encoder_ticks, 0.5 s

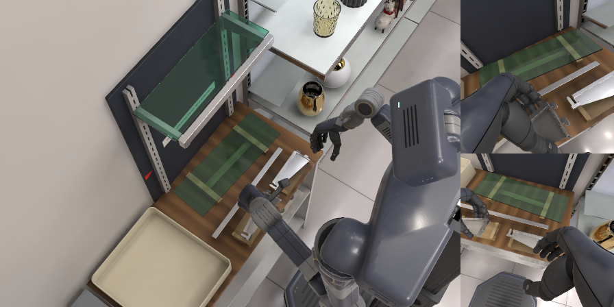R joints -13 -16 23 130 28 -94 17, 302 -152 999, -25 47 -85, 94 -8 -32, 48, tips 15 15 124, 21 78 125, 4 79 125, -12 79 122, -28 81 109. L joints -16 -7 1 101 15 -60 12, 400 46 898, -13 -36 -92, -99 13 9, 51, tips 15 10 123, 22 -57 124, 4 -55 122, -12 -51 117, -28 -84 109. Torso joints 725. Base. Camera 29 594 2528, 30 -34 -89, -81 -58 -5
1904,1863,2307,3525,2368,983,2236,48,15,15,124,21,78,125,4,79,125,-12,79,122,-28,81,109,1863,1970,2063,3202,2222,1370,2189,51,15,10,123,22,-57,124,4,-55,122,-12,-51,117,-28,-84,109,725,0,0,2048

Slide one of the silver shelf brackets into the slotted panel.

1992,1874,2346,3400,2604,895,2331,48,15,16,124,21,78,125,4,79,125,-12,79,122,-27,81,109,1951,2017,2153,3145,2588,1146,2154,36,13,1,124,21,-48,120,4,-54,121,-11,-45,114,-28,-84,109,725,0,0,2048
